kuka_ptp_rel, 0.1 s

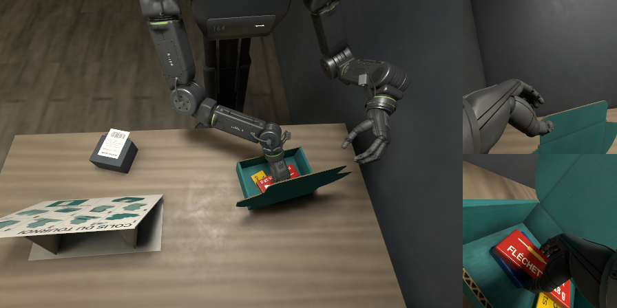R joints 29 -1 -65 73 -2 -60 50, 477 113 33, 2 1 -100, 94 33 2, 52, tips 13 8 105, 18 73 105, 3 73 105, -10 73 102, -23 72 92. L joints 10 30 6 121 55 -60 30, 530 214 342, 33 -67 -67, -93 -12 -34, 35, tips 13 -16 104, 17 -63 105, 3 -63 105, -10 -64 102, -23 -65 92. Torso joints 850. Base. Camera 718 -141 829, -41 11 -90, 16 99 4

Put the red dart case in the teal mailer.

R: GRIP(54.9)
R: SET_thumb({thumb_x 0.0, thumb_y -2.1, thumb_z 0.1})
R: SET_index({index_x 0.1, index_y 1.6, index_z 0.0})
R: SET_middle({middle_x 0.0, middle_y 1.5, middle_z 0.1})
R: SET_ring({ring_x 0.0, ring_y 1.0, ring_z 0.0})
R: SET_little({little_x -0.1, little_y 1.3, little_z 0.0})
